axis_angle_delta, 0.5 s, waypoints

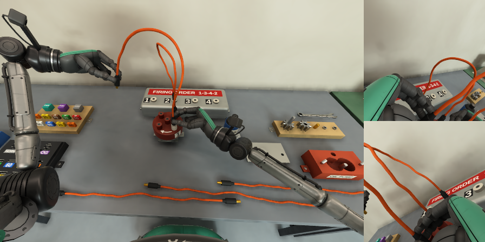R 445 34 128, 3 99 -12, 100 -2 8, 7, tips 16 34 124, 24 55 126, 6 57 125, -10 43 56, -22 42 51. L 495 214 257, -31 -83 -47, -94 35 0, 8, tips 15 -33 125, 24 -55 126, 5 -57 126, -10 -43 56, -22 -42 50. Base. Camera 108 2 499, 66 2 -75, 3 -100 0

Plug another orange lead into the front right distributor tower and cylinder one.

right position: -0.2 0.0 -1.7; rotation: -0.19 -0.98 0.05 3.6; gripper: 0.0; thumb: 0.5 4.2 -2.4; index: -0.6 -2.3 -1.1; middle: -0.2 -2.3 -1.3; ring: 0.0 -0.1 0.0; little: 0.0 0.0 0.0
left position: 0.1 0.0 0.0; gripper: 0.0; thumb: 0.3 -2.8 -1.1; index: -0.3 1.3 -0.5; middle: 0.0 1.4 -0.7; ring: 0.0 0.1 0.0; little: 0.0 0.0 0.0
base: 0.0 0.0 0.0
